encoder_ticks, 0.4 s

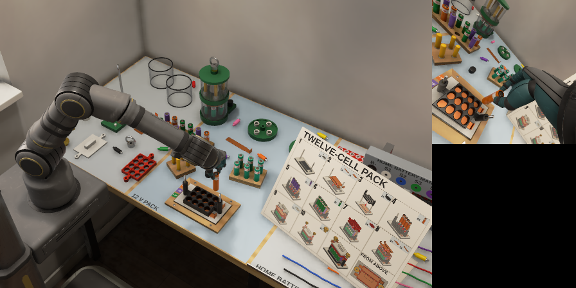R joints 69 27 8 99 44 44 -93, 359 -358 961, 0 0 -100, 100 0 0, 7, tips 13 26 104, 13 53 105, 5 37 56. Torso joints 566. Base. Camera -459 -913 2029, 60 40 -69, 56 -83 0
2834,2355,2138,3180,2548,2551,994,7,13,26,104,13,53,105,5,37,56,566,0,0,2048

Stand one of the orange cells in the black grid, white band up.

2856,2440,2165,3198,2600,2473,897,0,13,30,103,13,49,104,5,37,56,566,0,0,2048
